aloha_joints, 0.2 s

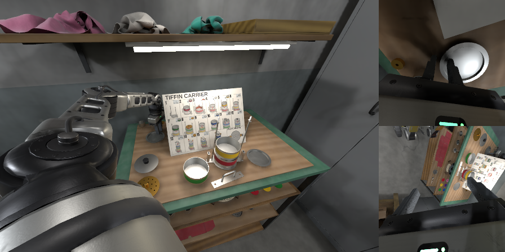R joints 141 89 -84 125 -35 103 -127, 223 -260 1267, 11 52 -85, -13 85 50, 110. L joints 69 77 -91 53 -80 70 -84, 364 646 883, 0 0 -100, -85 -53 0, 26. Torso joints 465. Base. Head 49 35. Camera 98 66 1354, 54 61 -58, 75 -66 0
[1.197, 1.352, -1.584, 0.928, -1.403, 1.217, -1.468, 0.23, 2.460, 1.551, -1.474, 2.175, -0.613, 1.796, -2.212, 1.00, 0.465, 0.000, 0.000, 0.000, 0.848, 0.619]

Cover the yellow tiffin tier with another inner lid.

[1.197, 1.352, -1.584, 0.928, -1.403, 1.217, -1.468, 0.00, 2.460, 1.551, -1.474, 2.175, -0.613, 1.796, -2.212, 1.00, 0.465, 0.000, 0.000, 0.000, 0.847, 0.619]
